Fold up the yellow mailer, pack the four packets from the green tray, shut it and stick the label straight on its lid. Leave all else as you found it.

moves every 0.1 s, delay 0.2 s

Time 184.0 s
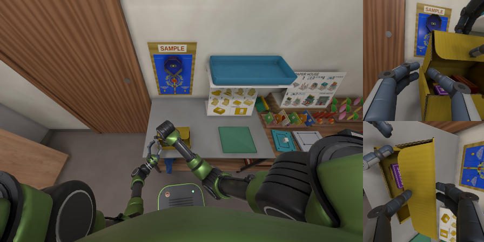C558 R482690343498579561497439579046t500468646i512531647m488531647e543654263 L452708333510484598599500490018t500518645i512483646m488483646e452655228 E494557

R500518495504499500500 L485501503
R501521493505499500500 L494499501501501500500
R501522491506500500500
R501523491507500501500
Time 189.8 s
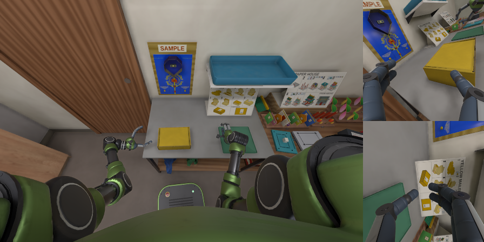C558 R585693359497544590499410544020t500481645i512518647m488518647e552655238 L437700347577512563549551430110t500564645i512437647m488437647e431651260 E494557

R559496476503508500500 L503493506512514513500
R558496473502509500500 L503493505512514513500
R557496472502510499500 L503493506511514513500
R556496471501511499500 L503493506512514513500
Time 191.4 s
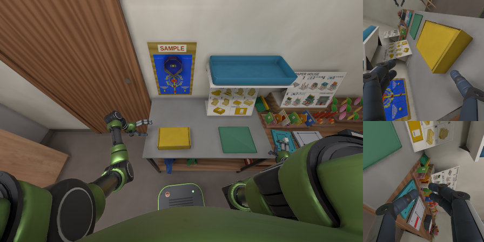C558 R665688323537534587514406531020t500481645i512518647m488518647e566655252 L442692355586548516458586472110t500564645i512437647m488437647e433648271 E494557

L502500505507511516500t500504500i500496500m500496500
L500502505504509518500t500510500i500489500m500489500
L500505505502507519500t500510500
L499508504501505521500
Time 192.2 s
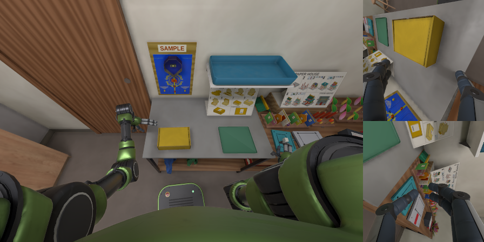C558 R666688322537534586514406531020t500481645i512518647m488518647e566655252 L441695359559581505420559494126t500575645i512426647m488426646e440648273 E494557

L498507503499502514500
L499504501500501509500
hold
L499500498500500501500
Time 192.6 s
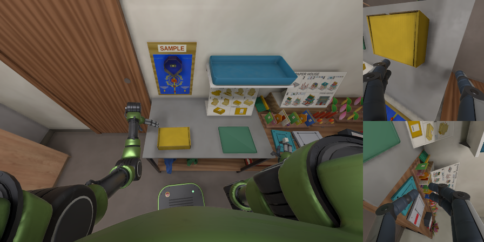C558 R666688322537534586514406531020t500481645i512518647m488518647e566655251 L440699361540592501408540496126t500575645i512426647m488426646e443647275 E494557

hold
hold
hold
hold
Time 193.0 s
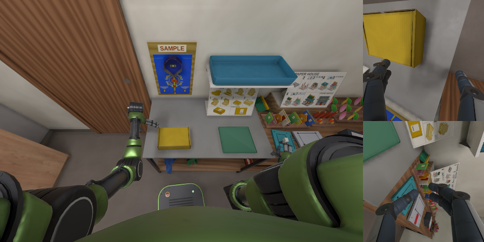C558 R666688322537534586514406531020t500481645i512518647m488518647e566655252 L440700361539592501408539496126t500575645i512426647m488426646e443647275 E494557

R499499499
R498499499
hold
hold
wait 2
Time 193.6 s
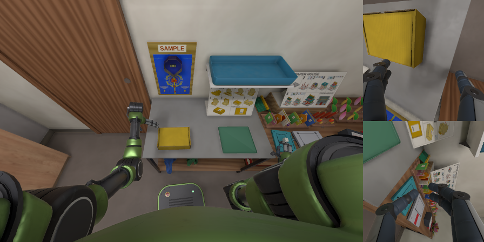C558 R666688322537534586514406531020t500481645i512518647m488518647e566655251 L440700361539592501408539496126t500575645i512426647m488426646e443647275 E494557

B500497500
B499492500
B498486500
B498481500
B498475500
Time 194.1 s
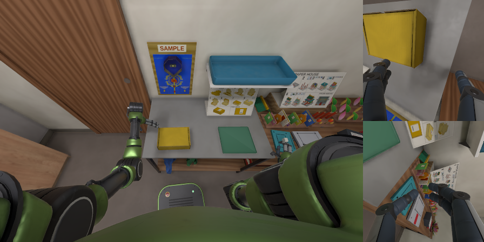C558 R666688322537534586514406531020t500481645i512518647m488518647e568655251 L441700361539592501408539496126t500575645i512426647m488426646e446647275 E494557

B497470500
B496465500
B496460500
L501499499 B495456500
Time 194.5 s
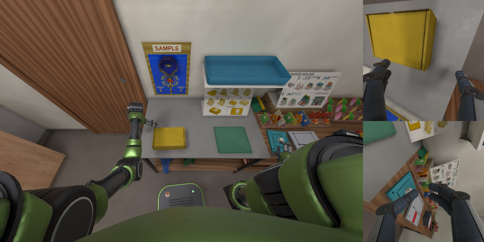C558 R666688322537534586514406531020t500481645i512518647m488518647e566655251 L441700361539592501408539496126t500575645i512426647m488426646e444647275 E494557

B495452500
B494448500
B494444501
B494441501
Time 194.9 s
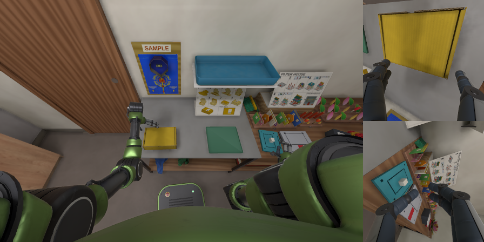C558 R666688322537534586514406531020t500481645i512518647m488518647e569655252 L441700361539592501408539496126t500575645i512426647m488426646e447647275 E494557

B494439500
B493437500
B493435500
B493433500
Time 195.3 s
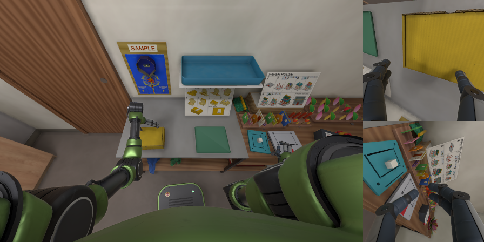C558 R666688322537534586514406531020t500481645i512518647m488518647e570655251 L441700361539592501408539496126t500575645i512426647m488426646e447647275 E494557

B493433500
B493433500
B493432500
B493433500
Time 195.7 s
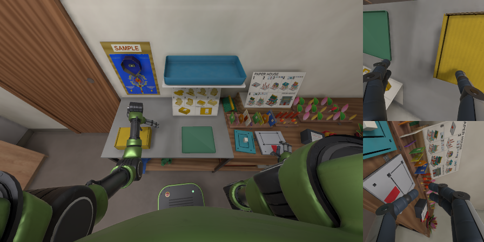C558 R666688322537534586514406531020t500481645i512518647m488518647e569655252 L440700361539592501408539496126t500575645i512426647m488426646e447647275 E494557

B493434500
B493436500
B494438501
B494441501
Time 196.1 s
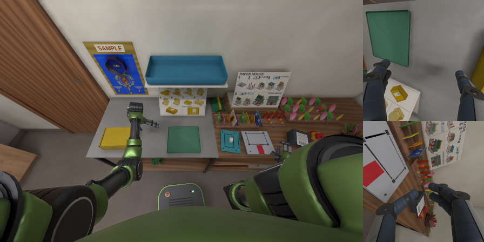C558 R666688322537534586514406531020t500481645i512518647m488518647e569655251 L440700361539592501408539496126t500575645i512426647m488426646e447647275 E494557

B494443500
B494446500
B495450500
B495454500
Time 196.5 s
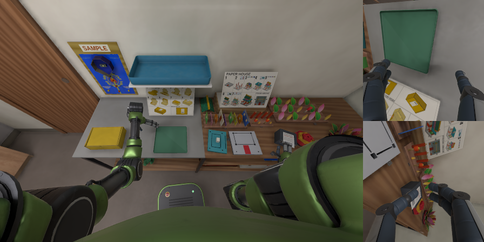C558 R665688322537534586514406531020t500481645i512518647m488518647e565655251 L440700361539592501408539496126t500575645i512426647m488426646e443647275 E494557

B496459500
B496464500
B497468500
B497473500
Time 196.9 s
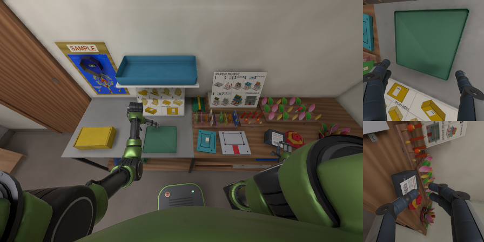C558 R665689322537534586514406531020t500481645i512518647m488518647e565655251 L440700361539592501408539496126t500575645i512426647m488426646e442647275 E494557

B498479500
B498484500
B499490500
B499495500
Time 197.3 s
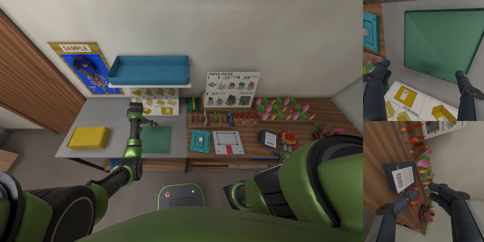C558 R665689322537534586514406531020t500481645i512518647m488518647e565655251 L440700361539592501408539496126t500575645i512426647m488426646e443647275 E494557

hold
hold
hold
hold
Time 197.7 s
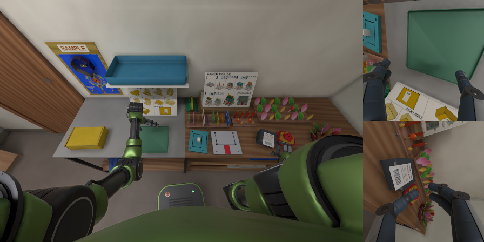C558 R665688322537534586514406531020t500481645i512518647m488518647e565655251 L440700361539592501408539496126t500575645i512426647m488426646e443647275 E494557

hold
R498507498501500500500
R495516497502500499500
R490531496503500498500
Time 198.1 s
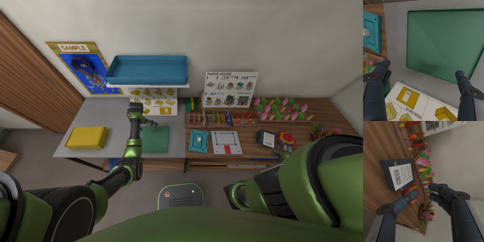C558 R666689322537534586514406531020t500481645i512518647m488518647e566655251 L440700361539592501408539496126t500575645i512426647m488426646e443647275 E494557

R488539495504501498500
R489538495504501498500
R492529496
R495516497502500499500
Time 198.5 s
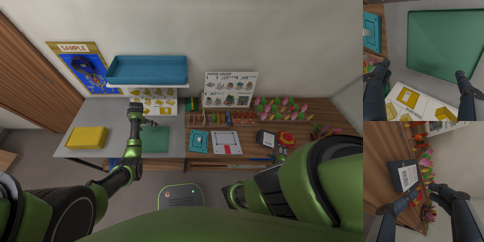C558 R663700321538530587512405527020t500481645i512518647m488518647e562656250 L441700361539592501408539496126t500575645i512426647m488426646e444647275 E494557

hold
hold
hold
R500499499
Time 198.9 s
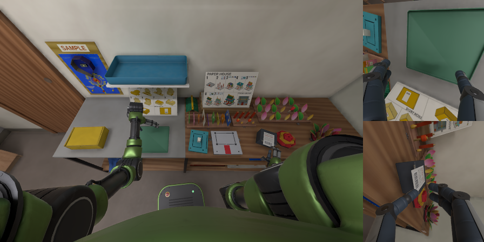C558 R661705321539527588511404525020t500481645i512518647m488518647e561656250 L441700361539592501408539496126t500575645i512426647m488426646e443647275 E494557

hold
L499499499
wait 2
R500504502502500499500t500501500i500499500m500499500
R502510505506500497500
R504519509510500495500 L499500499
R506525512513500494500m500499500
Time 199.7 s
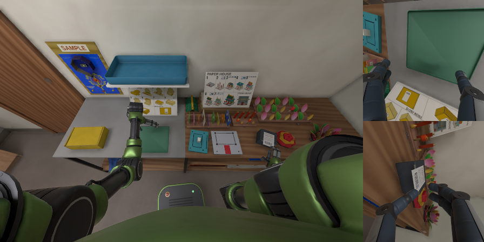C558 R662707322539525589510403522019t500482645i512518647m488518647e562656250 L440700361539592501408539496126t500575645i512426647m488426646e443647275 E494557

R507524514512500495500
R508519515509500496500
R508511516
R507505516502500499500
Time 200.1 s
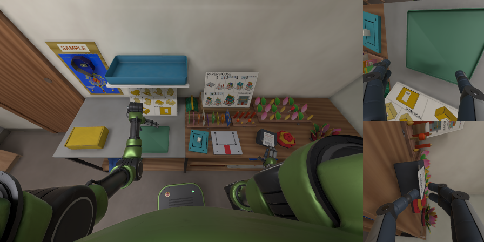C558 R664715327540509591504400508018t500482645i512517647m488517647e569655252 L440700361539592501408539496126t500575645i512426647m488426646e443647275 E494557

R505501514
R503500510
R502499505
hold
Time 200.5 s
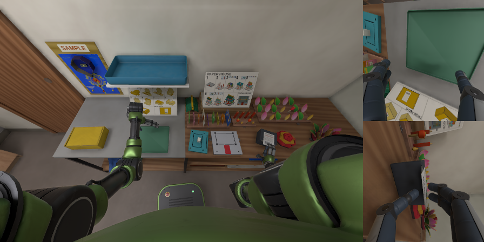C558 R666717332540507592503400506018t500482645i512517647m488517647e574654255 L440700361539592501408539496126t500575645i512426647m488426646e443647275 E494557

hold
Rt500504500i500496500m500496500
Rt500505500i500495500m500495500
Rt500505500i500495500m500495500
Rt500505500i500495500m500495500
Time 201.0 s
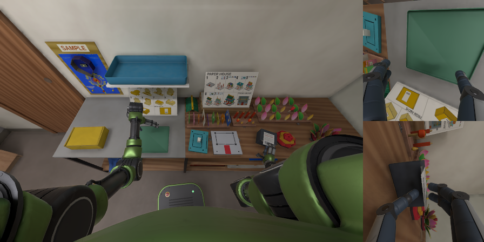C558 R667717333540507592503400506015t500484645i512516647m488516647e574654255 L440700361539592501408539496126t500575645i512426647m488426646e443647275 E494557

Rt500505500i500495500m500495500
Rt500505500i500495500m500495500
Rt500505500i500495500m500494500
Rt500505500i500495500m500495500
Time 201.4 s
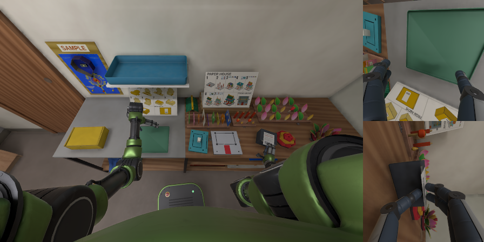C558 R667717333540507592503400506003t500490645i512510647m488510647e574654255 L440700361539592501408539496126t500575645i512426647m488426646e443647275 E494557

Rt500503499i500497499m500497499
R499496500498500501500t500506496i500495497m500495497
R500492500495500502500t500509495i500493496m500492496
R500485500493500503500m500493496
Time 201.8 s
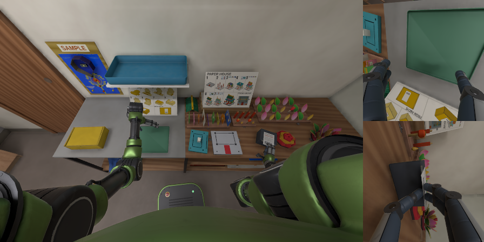C558 R667717333540507591503400506000t500492646i512507647m488507647e574654255 L440700361539592501408539496126t500575645i512426647m488426646e443647275 E494557

R500478500493500503500t500509496i500493497m500493497
R500472501493500503500m500493497
R501467502494500503500 L499499498
R502462504494500503500
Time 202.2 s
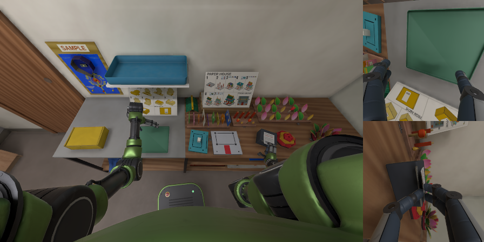C558 R667711333539516590507401515000t500493645i512507646m488507646e571655254 L440700361539592501408539496126t500575645i512426647m488426646e443647275 E494557

R503459506494500502500
R503463506495500502500
R502471505496500502500
R501482503
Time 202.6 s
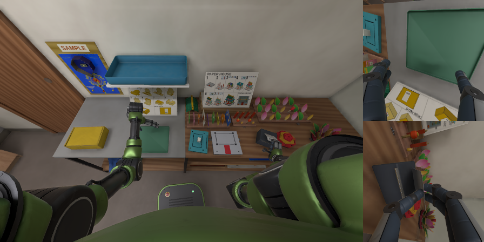C558 R668698335539525589510403523000t500493645i512507646m488507646e570655254 L440700361539592501408539496126t500575645i512426647m488426646e443647275 E494557

hold
hold
hold
hold
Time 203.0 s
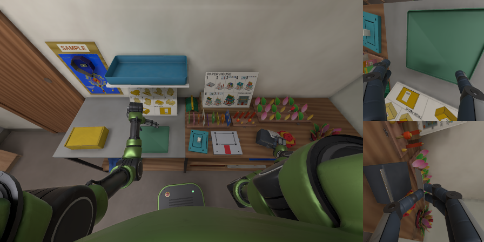C558 R668693336539528588511404525000t500493645i512507646m488507646e571655255 L440700361539592501408539496126t500575645i512426647m488426646e443647275 E494557

B500503500
B501509500
B502516500
B502522500
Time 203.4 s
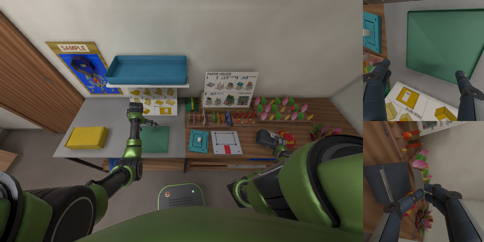C558 R668693336538528588512404525000t500493645i512507646m488507646e570655255 L440699361539592501408539496126t500575645i512426647m488426646e442647275 E494557

B503528501
B503534501
B504540500
B504545500
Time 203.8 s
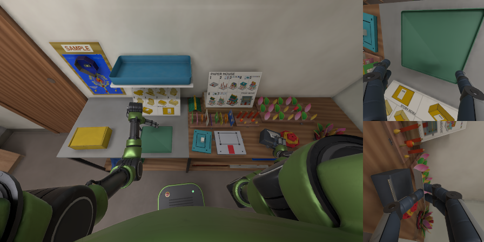C558 R668693336538528588511404525000t500493645i512507646m488507646e568655255 L439700361539592501408539496126t500575645i512426647m488426646e440647275 E494557

B505550501
B506554501
B506558500
B506562500
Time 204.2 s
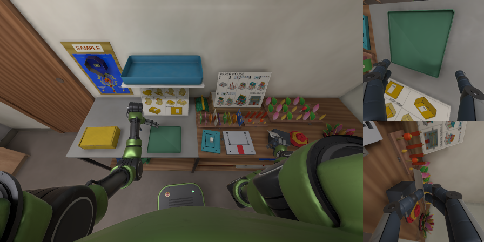C558 R668693337538528588511404525000t500493645i512507646m488507646e570655255 L440700361539592501408539496126t500575645i512426647m488426646e442647275 E494557

B507565501
B507568501
B507570501
B507572501
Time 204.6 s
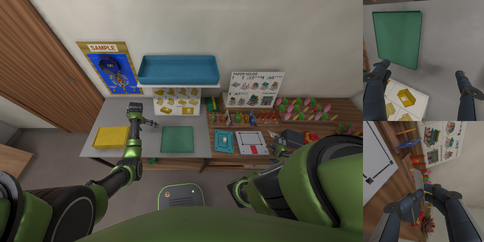C558 R668693336538528588511404525000t500493645i512507646m488507646e567655255 L440700361539592501408539496126t500575645i512426647m488426646e439647275 E494557

B507573501
B507573501
B507573501
B507572501
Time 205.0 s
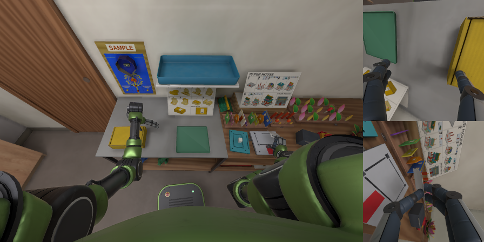C558 R668693336538528588511404525000t500493645i512507646m488507646e571655255 L440700361539592501408539496126t500575645i512426647m488426646e443647275 E494557

B507571500
B507569500
B507566501
B507563501
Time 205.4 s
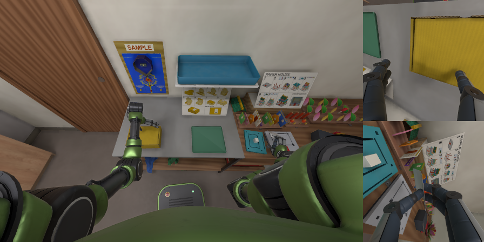C558 R668692336539528588511404525000t500493645i512507646m488507646e567655255 L440700361539592501408539496126t500575645i512426647m488426646e440647275 E494557

B506560501
B505557501
B505552501
B505547500
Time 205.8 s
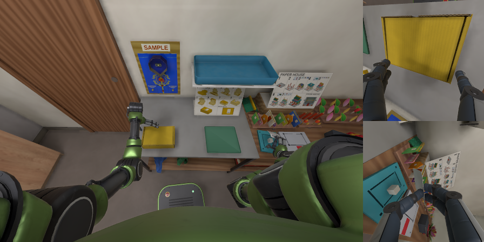C558 R669692336539528588511404525000t500493645i512507646m488507646e571655255 L441700361539592501408539496126t500575645i512426647m488426646e444647275 E494557

B505542500
B504537500
B503531501
B502525501
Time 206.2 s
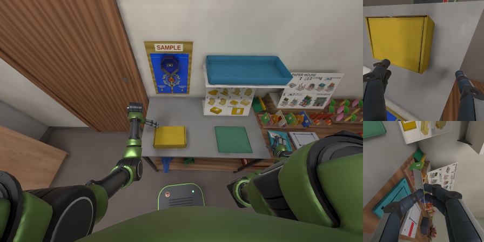C558 R669692336539528588511404525000t500493645i512507646m488507646e572655255 L441700361539592501408539496126t500575645i512426647m488426646e444647275 E494557

B502518500
B501512500
B501506500
hold
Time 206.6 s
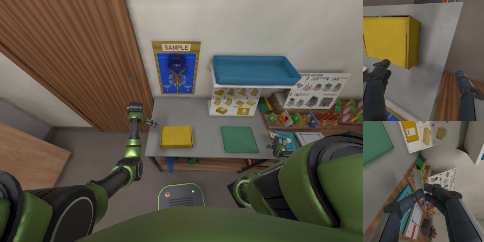C558 R669692336539528588511404525000t500493645i512507646m488507646e572655255 L441700361539592501408539496126t500575645i512426647m488426646e444647275 E494557

hold
hold
hold
hold
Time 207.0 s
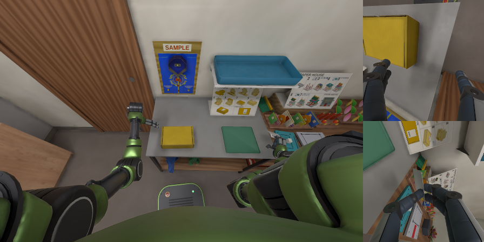C558 R668693336538528588511404525000t500493645i512507646m488507646e570655255 L440700361539592501408539496126t500575645i512426647m488426646e443647275 E494557

R487498503500498500500
R475497508499496500500
R458497515499492500500
R447495519499490500500
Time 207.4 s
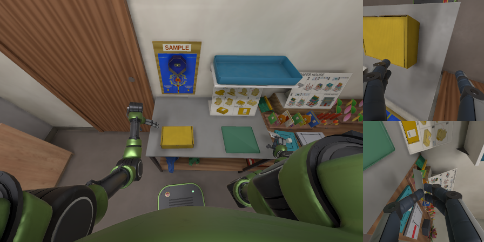C558 R665693338537528589511404526000t500493645i512507646m488507646e569655254 L440700361539592501408539496126t500575645i512426647m488426646e443647275 E494557

R439496522499489500500
R437495522499488500500
R437495522498488500500
R438495522498488500500
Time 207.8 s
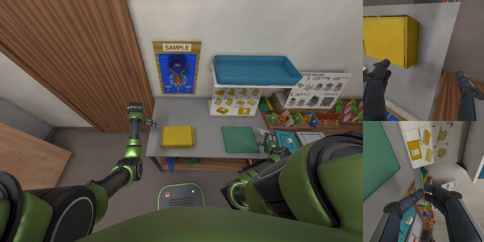C558 R647692344527530592508405529000t500493645i512507646m488507646e560656250 L440700361539592501408539496126t500575645i512426647m488426646e443647275 E494557

R438495523499488500500
R438496523499488501500
R438496522499488501500
R438497521499489501500
